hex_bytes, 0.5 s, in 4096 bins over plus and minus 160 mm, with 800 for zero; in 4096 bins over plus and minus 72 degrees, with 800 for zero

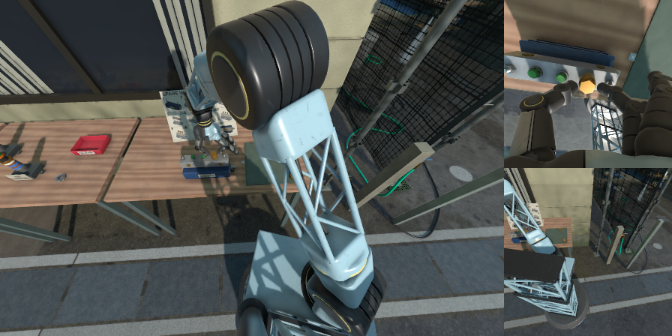R -192 636 547, 0 100 -1, 99 0 17, 34, tips 0 -31 176, 30 108 169, 0 27 178, -30 114 166. Base. Camera 1626, 0 82 57, 100 0 0

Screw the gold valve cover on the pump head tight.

8088027C780080425BC5F80080080080087A7A28008008008008337D7800800800
